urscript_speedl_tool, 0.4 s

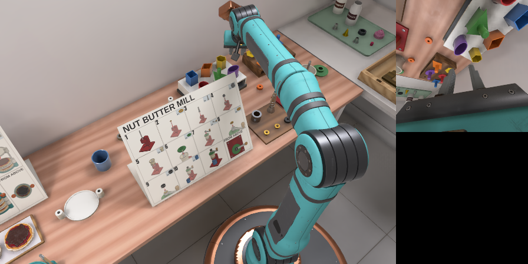R 147 811 1002, 0 90 43, -100 -1 3, 32. Base. Camera 1006, 0 80 60, 100 0 0

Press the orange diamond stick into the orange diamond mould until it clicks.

speedl(in_tool([-0.049, -0.171, 0.109, -0.05, 0.01, -0.11]), a=5)
rq_move(180)
set_base([0.000, 0.000, 0.000])
